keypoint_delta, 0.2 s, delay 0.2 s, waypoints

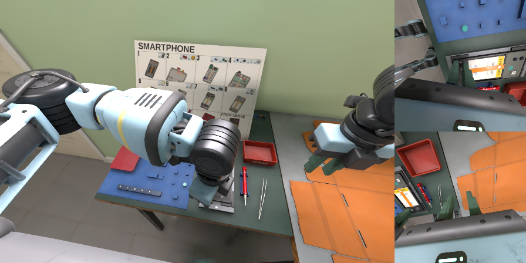R 283 325 173, 0 100 0, 99 0 -17, 30. L 31 412 147, 0 100 0, 52 0 85, 10. Base. Head 9 49. Camera 443, 0 75 66, 100 0 0

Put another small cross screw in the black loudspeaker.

R500500500500500499500500500 L481487502501501502497500494 B500500500
